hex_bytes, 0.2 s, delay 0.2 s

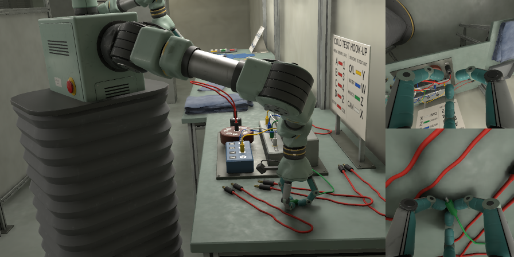R 243 562 1022, 0 100 0, 61 0 79, 17, tips 0 -16 132, 15 8 132, -15 7 132. L -103 181 1632, 18 97 19, -31 -13 94, 25, tips 0 21 133, 18 -11 133, -18 -10 132. Base. Camera 561, -2 29 96, 100 8 0

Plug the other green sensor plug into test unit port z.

8917E17A2805804854FF08007D882581F81E8297CC828837800800800800800800D1F800800800800800800800800800800800800
